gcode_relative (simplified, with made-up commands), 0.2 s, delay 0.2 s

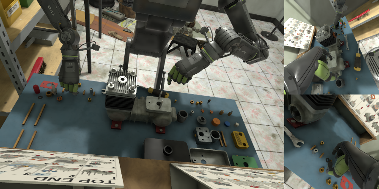R 345 -341 22, 0 -1 -100, 99 17 0, 16, tips 17 25 106, 17 68 107, 7 43 74, -10 40 66, -22 39 60. L 370 72 182, 0 0 -100, -31 95 0, 39, tips 15 -10 124, 15 -84 125, 7 -43 74, -10 -40 66, -21 -39 60. Base. Camera 892 -154 662, -66 13 -74, -1 98 18

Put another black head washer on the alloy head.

T1 G91 G1 X0.1 Y-0.1 Z-1.7 A0.0 B0.0 C-5.3 S16.2
